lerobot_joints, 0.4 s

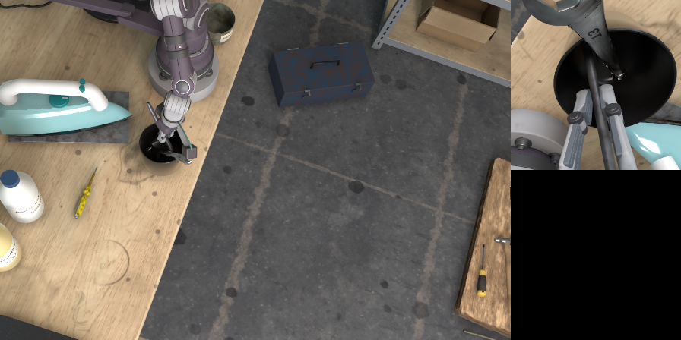R joints 10 30 35 119 28 38 124, 209 30 83, -7 -12 -99, 87 -50 0, 9. Camera 754 199 1282, -41 3 -91, -28 95 16
{"j1.pos": 10.4, "j2.pos": 30.1, "j3.pos": 34.6, "j4.pos": 119.2, "j5.pos": 28.0, "j6.pos": 38.5, "j7.pos": 124.2, "grip.pos": 10}

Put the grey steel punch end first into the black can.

{"j1.pos": 10.4, "j2.pos": 30.1, "j3.pos": 34.6, "j4.pos": 119.2, "j5.pos": 28.0, "j6.pos": 38.4, "j7.pos": 124.2, "grip.pos": 26}
